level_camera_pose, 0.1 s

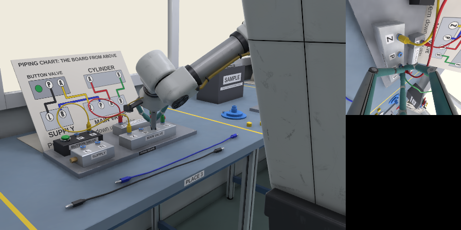R -66 311 967, -9 67 74, -7 -75 66, 0, tips 0 -1 194, 8 3 197, -9 3 197. Base. Camera 1187, 0 29 96, 100 -1 0
R484578492491567574493425566000t500500500i500500500m500500500 B500500500

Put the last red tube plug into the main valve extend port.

R484579492491567574493426567015t500508497i476489489m523489489
